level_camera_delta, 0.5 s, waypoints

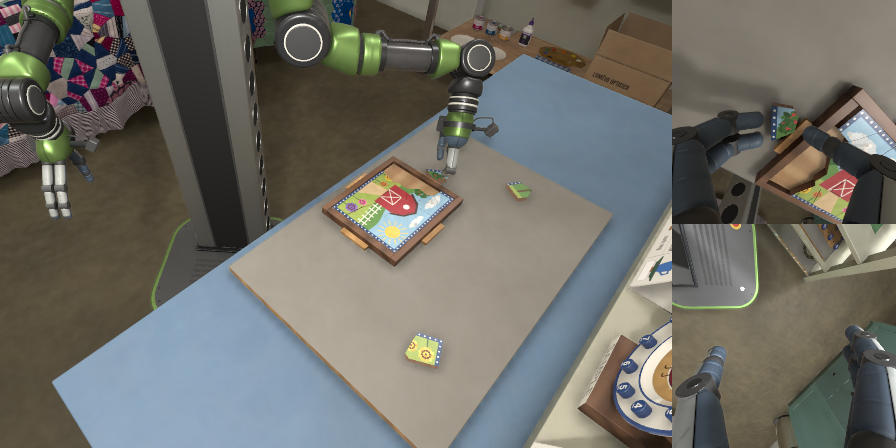R -522 661 632, 3 97 -24, 8 -24 -97, 126, tips 0 -75 146, 12 74 147, -12 74 147. L 281 644 735, 0 100 0, -15 0 -99, 38, tips 0 28 130, 12 -27 131, -12 -28 130. Base. Camera 1496, 4 76 65, 100 -5 0

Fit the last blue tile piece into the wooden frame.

R499500500500500500500i500500500m500500500 L500525501500497500492t500496500i500505499m500505499 B500500500
